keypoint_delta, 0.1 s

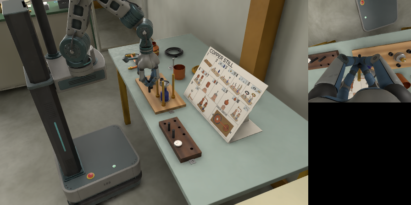R -52 647 1023, 1 100 -1, 57 0 82, 4, tips 0 -11 157, 11 0 157, 0 12 157, -12 0 157. Base. Camera 1534, -3 60 80, 100 4 0

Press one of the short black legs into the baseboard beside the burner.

R484502554502500505497500498t500525483i463500470m500461469r538500470
